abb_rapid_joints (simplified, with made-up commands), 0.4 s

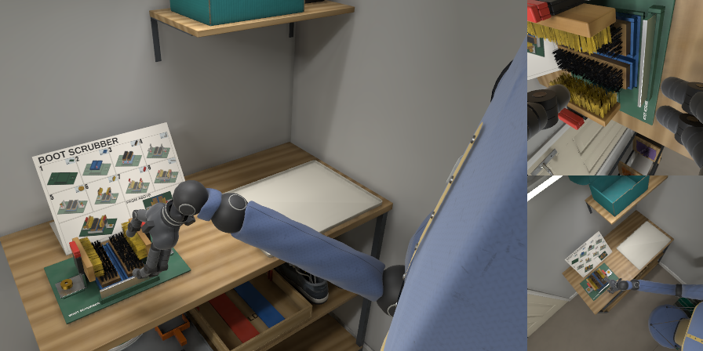R joints 14 4 -21 107 -10 -79 -125, 835 -26 142, 62 13 -77, -74 41 -53, 85, tips 0 -55 176, 15 53 178, -15 53 178. Torso joints 927. Base. Camera 83 538 901, 48 -71 -52, -83 -56 1
MoveAbsJ [13.6,4.2,-20.8,106.5,-9.9,-78.5,-125.4], v10, fine, tool0;
g_MoveTo 85.1;
Set_thumb [0.0,-54.8,176.5];
Set_index [15.2,52.9,178.4];
Set_middle [-15.2,52.7,178.2];
Set_torso [926.8];
Set_base [0.0,0.0,0.0];

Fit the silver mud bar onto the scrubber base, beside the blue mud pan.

MoveAbsJ [12.4,11.4,-27.7,109.4,-1.2,-68.9,-124.5], v80, fine, tool0;
Set_thumb [0.0,-54.9,176.4];
Set_index [15.2,52.3,178.0];
Set_middle [-15.2,52.4,178.2];
Set_base [-0.1,0.0,0.0];
